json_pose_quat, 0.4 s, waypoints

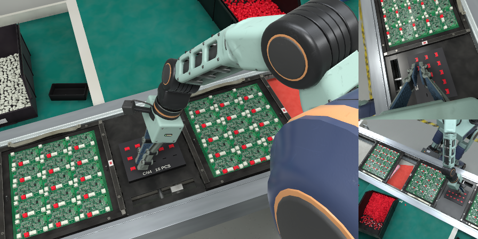R 395 432 67, -13 40 -91, 96 30 0, 8. Base. Camera -141 300 898, 62 4 -78, -1 -100 -6
{"arm": {"position": [0.395, 0.432, 0.067], "rotation": [0.172, -0.580, -0.786, -0.124], "gripper": 0.008}, "base": [0.000, 0.000, 0.000]}

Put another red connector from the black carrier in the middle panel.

{"arm": {"position": [0.417, 0.292, 0.083], "rotation": [0.195, -0.577, -0.780, -0.145], "gripper": 0.005}}
